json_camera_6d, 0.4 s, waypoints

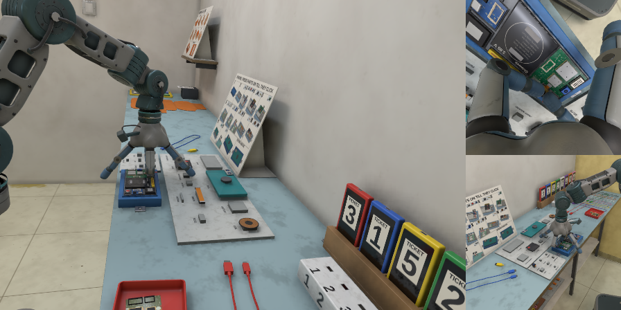R -235 63 910, -8 96 27, -28 -29 92, 4, tips 0 -11 127, 116 0 144, 0 12 127, -120 0 142. Camera 389, 11 -94 -31
{"arm": {"position": [-0.235, 0.063, 0.910], "rotation": [-0.957, 0.002, -0.290, -0.278, -0.286, 0.917], "gripper": 0.004, "thumb": [0.000, -0.011, 0.127], "index": [0.116, 0.000, 0.144], "middle": [0.000, 0.012, 0.127], "ring": [-0.120, 0.000, 0.142]}}

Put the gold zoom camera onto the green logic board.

{"arm": {"position": [-0.235, 0.062, 0.910], "rotation": [-0.957, 0.000, -0.291, -0.279, -0.286, 0.917], "gripper": 0.008, "thumb": [0.000, -0.013, 0.127], "index": [0.116, 0.000, 0.144], "middle": [0.000, 0.014, 0.128], "ring": [-0.120, 0.000, 0.142]}}
